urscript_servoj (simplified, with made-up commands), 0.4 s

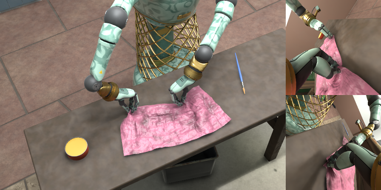R joints 109 31 -31 71 -124 75 9, 356 -347 481, 18 3 -98, -1 100 3, 0, tips 13 31 105, 18 41 105, 3 41 106. L joints 88 -23 51 41 -35 -28 -53, 412 -182 482, 17 -3 -98, 0 100 -3, 0, tips 13 -26 103, 18 -37 104, 4 -35 104. Torso joints 324. Camera 1089 -563 1432, -61 23 -76, 42 90 -7
right: servoj([1.8990, 0.5464, -0.5394, 1.2335, -2.1590, 1.3117, 0.1502])
right: rq_move(255)
right: set_thumb([0.013, 0.031, 0.105])
right: set_index([0.018, 0.041, 0.105])
right: set_middle([0.003, 0.041, 0.106])
left: servoj([1.5311, -0.4094, 0.8887, 0.7222, -0.6123, -0.4876, -0.9323])
left: rq_move(255)
left: set_thumb([0.013, -0.026, 0.103])
left: set_index([0.018, -0.037, 0.104])
left: set_middle([0.004, -0.035, 0.104])
set_torso([0.324])

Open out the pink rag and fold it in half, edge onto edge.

right: servoj([1.8979, 0.5467, -0.5391, 1.2319, -2.1597, 1.3123, 0.1505])
right: set_thumb([0.018, 0.069, 0.083])
right: set_index([0.015, 0.017, 0.092])
right: set_middle([0.004, 0.028, 0.098])
left: servoj([1.5246, -0.4130, 0.8916, 0.7041, -0.6116, -0.4953, -0.9419])
left: set_thumb([0.017, -0.057, 0.088])
left: set_index([0.014, -0.017, 0.090])
left: set_middle([0.005, -0.026, 0.098])
